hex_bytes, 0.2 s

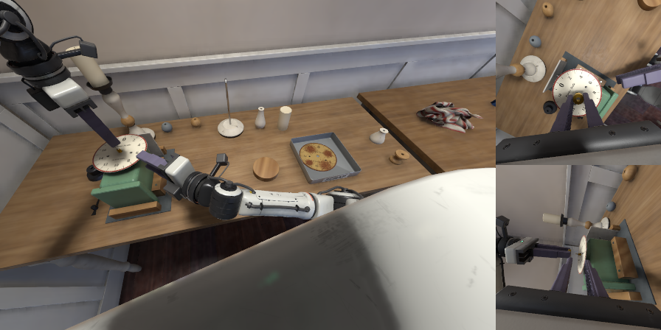R -268 352 269, -86 12 49, 11 99 -5, 30. L -378 324 324, -1 100 2, 78 3 -62, 25. Base. Head -22 54. Camera 534, 0 81 59, 100 0 0

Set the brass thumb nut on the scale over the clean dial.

8DD7F36C172F7297E2C417E07D68DA7D37F2798FEF800800800800800
